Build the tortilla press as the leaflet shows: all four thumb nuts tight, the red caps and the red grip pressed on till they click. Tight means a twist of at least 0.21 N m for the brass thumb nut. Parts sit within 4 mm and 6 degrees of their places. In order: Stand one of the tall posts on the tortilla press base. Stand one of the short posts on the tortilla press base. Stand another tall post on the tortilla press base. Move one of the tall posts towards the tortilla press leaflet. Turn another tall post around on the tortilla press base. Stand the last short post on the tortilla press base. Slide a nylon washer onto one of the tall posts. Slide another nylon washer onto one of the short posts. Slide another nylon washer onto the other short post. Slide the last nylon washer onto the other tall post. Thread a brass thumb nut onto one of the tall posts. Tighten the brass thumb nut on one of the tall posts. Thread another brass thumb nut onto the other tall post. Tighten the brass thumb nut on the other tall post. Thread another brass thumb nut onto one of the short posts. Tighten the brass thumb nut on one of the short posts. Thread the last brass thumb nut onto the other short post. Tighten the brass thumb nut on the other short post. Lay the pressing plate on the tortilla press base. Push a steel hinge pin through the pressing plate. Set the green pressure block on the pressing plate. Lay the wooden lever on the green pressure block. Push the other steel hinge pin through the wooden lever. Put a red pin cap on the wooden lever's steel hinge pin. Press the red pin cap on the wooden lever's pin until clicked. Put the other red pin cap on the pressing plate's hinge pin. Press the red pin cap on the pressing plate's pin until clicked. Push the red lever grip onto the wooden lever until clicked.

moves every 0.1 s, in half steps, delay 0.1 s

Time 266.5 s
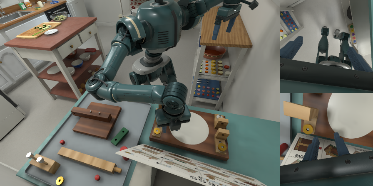C545 R513630323498600510598500520037e449590351 L595585427500600499420500441110e640544485

R445500507502464501500
R444500506504464502500
R445500504504464502500
R445500504503464504500
R445500504501462503500
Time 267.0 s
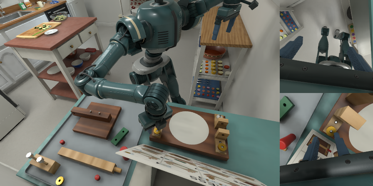C545 R498630324493599511585500552037e438587356 L595585427500600499420500441110e640544485

R444500501504462502500
R445500499504464502500
R445500499501464503500
R444500497501464503500
R445500495503464504500
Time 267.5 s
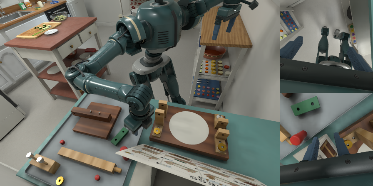C545 R482629324487599510562500579037e428583362 L595585427500600499420500441110e640544485

R445502493500464504500
R444500491500462504500
R445500489501462503500
R446500487501464503500
R445500484500464504500
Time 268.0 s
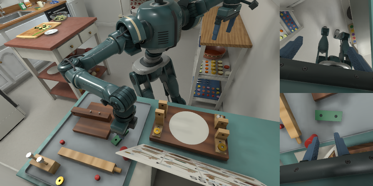C545 R467629321481598506530500595037e421579368 L595585427500600499420500441110e640544485

R445500484500464504503
R445500484500464504500
R445500484498462504500
R445502484498462504500
R446502482498464504500
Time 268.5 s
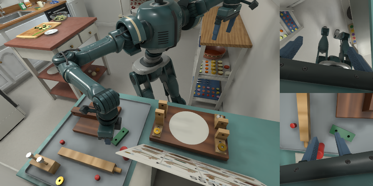C545 R452630317477597498495501600040e415574374 L595585427500600499420500441110e640544485

R447502481498464504500
R448504479498464504500
R447506476498464504500
R448506474498462504500
R448508474498462504500
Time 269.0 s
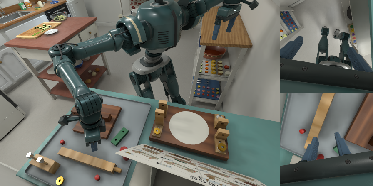C545 R437631310476596489461501592040e412569380 L595585427500600499420500441110e640544485

R452508474496466503500
R470504483496480503500
R489500495499494502500
R500500500
R502500501500500500500
R498502499500498500500
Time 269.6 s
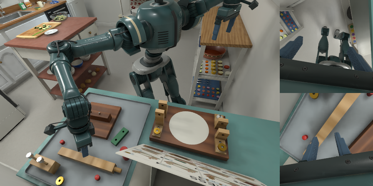C545 R431632307477596484447501585040e411567382 L595585427500600499420500441110e640544485

R478506487499484502500
R458510473496470503500
R450514466496464503500
R450516466496464503500
R451516465496464503500
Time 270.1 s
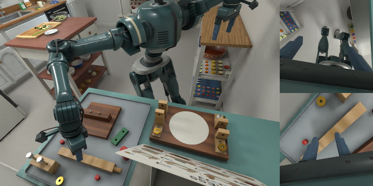C545 R422635301479595478429501570040e410566383 L595585427500600499420500441110e640544485

R449516464496462503500
R451518465495462502500
R452522465495466502500
R461524470496474503500
R475524479496482503500
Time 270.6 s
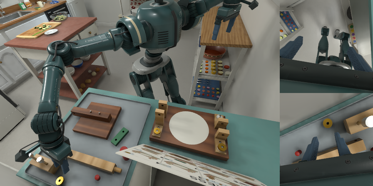C545 R409640291487594470410502543040e412569380 L595585427500600499420500441110e640544485

R487514489
R495504497
R500500500500500500500
hold
hold
R501512494501500503500
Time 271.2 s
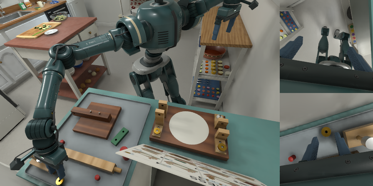C545 R406643289488594468407501538040e412570379 L595585427500600499420500441110e640544485

R499524488502502505500
R496536485
R494540486
R495532491
R496518494
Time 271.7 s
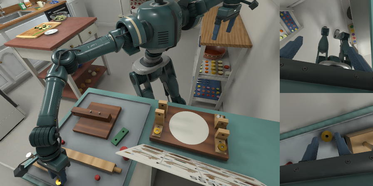C545 R406651286486594469408499539040e415575374 L595585427500600499420500441110e640544485

R497508496
hold
R500500500
R500498500499500502460
hold
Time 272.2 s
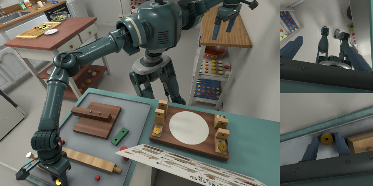C545 R405652285486594469408499539040e416576374 L595585427500600499420500441110e640544485

R500500500
hold
hold
hold
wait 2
R510476503501504498500
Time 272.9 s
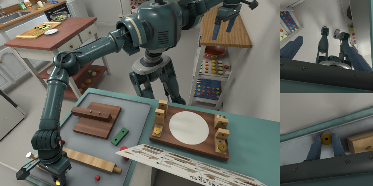C545 R405652285485594468408498539026e416576374 L595585427500600499420500441110e640544485

R522450506501508498500
R539430512500516500500
R555426520500522500500
R566426524500526500500
R571428524503528499500
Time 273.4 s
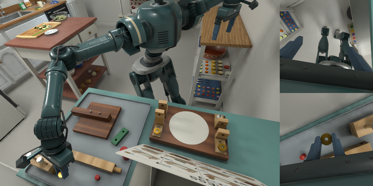C545 R419633290479594471417499556026e413570378 L595585427500600499420500441110e640544485

R573430523503528499500
R575434524503528499500
R577436525500530500500
R581442526500532500500
R586454529503534499500
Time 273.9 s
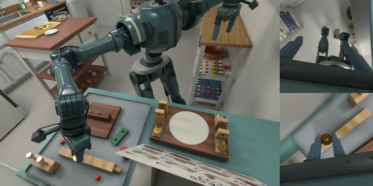C545 R438616297473593477434499575026e416573374 L595585427500600499420500441110e640544485

R590466531503536499500
R592480530502536501500e544522452
R592490530502534501500e548516452
R584496528501532498500e544510459
R576500526501530498500e538492468 Le500504500
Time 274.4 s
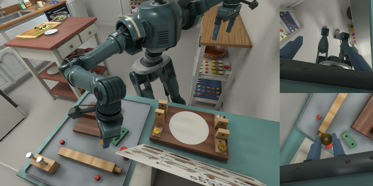C545 R462611305467594488462499592026e428579362 L595585427500600499420500441110e640544485

R576500526503530499500e539470470 Le500500500
R582498527500532500500e545460467 Le500500500
R588498530500536500500e554464467
R591500532501536498500e558466468
R591500532501536498500e562472470
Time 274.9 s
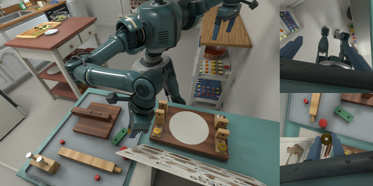C545 R485611313465594498492499600026e441570353 L595585427500600499420500441110e640544485

R591500532500536500500e568478471
R594500531502536501500e570472476
R594500531501536498500e572464480
R594500531501538498500e573456487
R593500533501538498500e575454492
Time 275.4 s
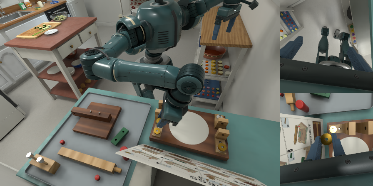C545 R511611322467594511527498596026e461561347 L595585427500600499420500441110e640543485

R594500531500536500500e577458498
R595504529500536500500e579474499
R595510529500536500500
R594518531500536500500
R594526531499536497500
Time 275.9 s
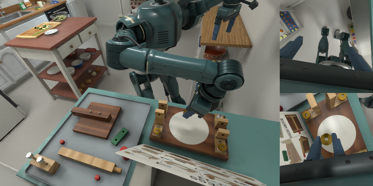C545 R537613330472593521558499581026e483556347 L595585427500600499420500441110e640543485

R594534531499534497500
R593538528500534500500
R593542528500536500500
R591548527501534498500
R590552526501532498500
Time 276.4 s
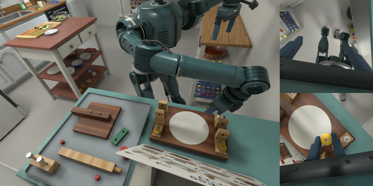C545 R562625339481594529582499558026e504564350 L595585427500600499420500441110e640543485

R575550524498528499500
R548542515498520499500
R524530505498510499500
R508516502
R503504499500500500500
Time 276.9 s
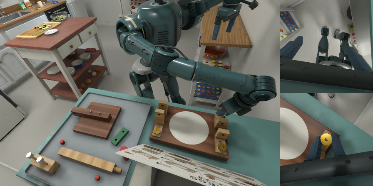C545 R574634343486594531590499544026e514570354 L595585427500600499420500441110e640543485

hold
hold
hold
R500502500501500503500
R500506500503500504500
R500510500501500503500
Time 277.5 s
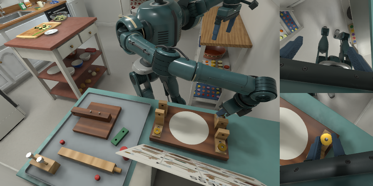C545 R575635343484593532590500544026e516571355 L595585427500600499420500441110e640543485

R498510499
R500510500
R501510498
R501512498
R500512500
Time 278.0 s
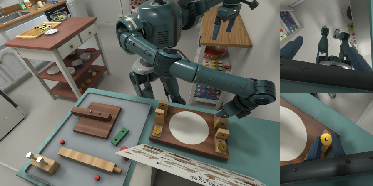C545 R574638342484593532590500544026e516573355 L595585427500600499420500441110e640543485

R500512500
R500510500
R500500500
hold
hold
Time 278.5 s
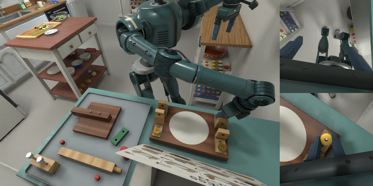C545 R574638342484593532590500544026e516573355 L595585427500600499420500441110e640544485

hold
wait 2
R500500500500500500510
R500500500500500500509
hold
hold
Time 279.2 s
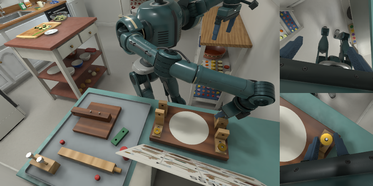C545 R574638342483593532590501544035e516573355 L595585427500600499420500441110e640543485

R500500500496500498500
R500502500486500493500
R500502500476500490500
R499500497470500488500
R501500498471500486500
